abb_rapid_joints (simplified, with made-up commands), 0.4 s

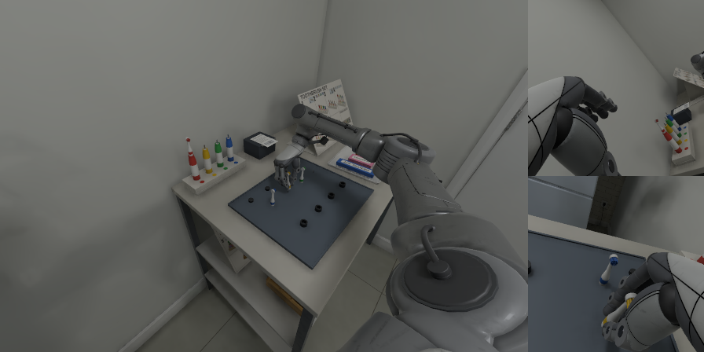R joints 51 67 -42 70 119 -92 -67, 602 -453 51, -23 5 -97, 12 99 2, 5, tips 17 39 134, 25 60 135, 7 59 136, -11 43 68. L joints 42 31 24 133 79 -93 3, 561 225 369, 42 -51 -75, -44 61 -66, 104, tips 9 10 133, 25 -112 135, 6 -113 135, -11 -113 131. Torso joints 683. Base. Head -32 37. Camera 129 -47 556, 67 -42 -61, -53 -85 0
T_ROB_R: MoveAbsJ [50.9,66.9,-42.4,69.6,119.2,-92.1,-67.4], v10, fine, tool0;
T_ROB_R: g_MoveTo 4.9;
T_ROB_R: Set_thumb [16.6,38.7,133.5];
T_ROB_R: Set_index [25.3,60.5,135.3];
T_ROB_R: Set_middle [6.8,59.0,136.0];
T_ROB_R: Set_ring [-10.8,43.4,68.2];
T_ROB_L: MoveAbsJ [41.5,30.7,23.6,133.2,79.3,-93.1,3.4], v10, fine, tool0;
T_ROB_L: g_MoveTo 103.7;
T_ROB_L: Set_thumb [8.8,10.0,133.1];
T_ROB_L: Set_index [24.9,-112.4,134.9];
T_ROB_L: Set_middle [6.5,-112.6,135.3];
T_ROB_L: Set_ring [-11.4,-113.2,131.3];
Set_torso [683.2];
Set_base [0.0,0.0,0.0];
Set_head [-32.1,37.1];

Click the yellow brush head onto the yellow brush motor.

T_ROB_R: MoveAbsJ [51.4,69.0,-41.2,74.1,119.4,-85.3,-54.9], v100, fine, tool0;
T_ROB_R: g_MoveTo 0.0;
T_ROB_R: Set_thumb [17.6,52.3,128.7];
T_ROB_R: Set_index [23.7,52.4,132.5];
T_ROB_R: Set_middle [6.6,49.5,131.8];
T_ROB_R: Set_ring [-10.8,44.5,63.1];
T_ROB_L: MoveAbsJ [41.5,30.7,23.6,133.1,79.3,-93.1,3.3], v10, fine, tool0;
T_ROB_L: Set_thumb [8.8,9.9,133.1];
T_ROB_L: Set_index [24.9,-112.5,134.8];
Set_head [-32.0,37.1];
